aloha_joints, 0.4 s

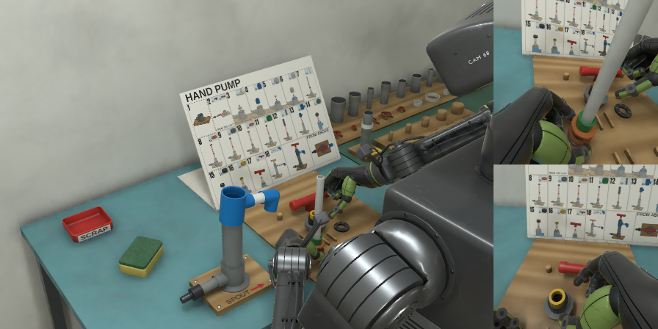R joints 80 61 -116 107 16 -26 125, 508 -212 65, 14 56 -82, 97 -25 0, 28, tips 16 17 124, 15 76 125, 6 43 74, -10 40 66, -22 40 59. L joints 16 8 -45 93 19 -39 59, 450 -121 18, -3 -76 -65, -100 4 -1, 18, tips 17 -24 124, 15 -70 125, 7 -44 65, -10 -42 58, -22 -41 52. Torso joints 451. Base. Camera -280 652 902, 66 -53 -53, -63 -78 0
[0.280, 0.134, -0.787, 1.616, 0.337, -0.686, 1.037, 0.19, 0.017, -0.024, 0.124, 0.015, -0.070, 0.125, 0.007, -0.044, 0.065, -0.010, -0.042, 0.058, -0.022, -0.041, 0.052, 1.401, 1.065, -2.016, 1.870, 0.272, -0.446, 2.177, 0.29, 0.016, 0.017, 0.124, 0.015, 0.076, 0.125, 0.006, 0.043, 0.074, -0.010, 0.040, 0.066, -0.022, 0.040, 0.059, 0.451, 0.000, 0.000, 0.000]

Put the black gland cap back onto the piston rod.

[0.279, 0.133, -0.787, 1.615, 0.335, -0.686, 1.036, 0.03, 0.017, -0.030, 0.123, 0.016, -0.063, 0.124, 0.007, -0.045, 0.065, -0.011, -0.042, 0.058, -0.021, -0.041, 0.052, 1.303, 0.993, -1.953, 1.823, 0.200, -0.482, 2.233, 0.29, 0.015, 0.017, 0.124, 0.015, 0.077, 0.125, 0.006, 0.044, 0.073, -0.010, 0.040, 0.066, -0.022, 0.040, 0.059, 0.451, 0.000, 0.000, 0.000]
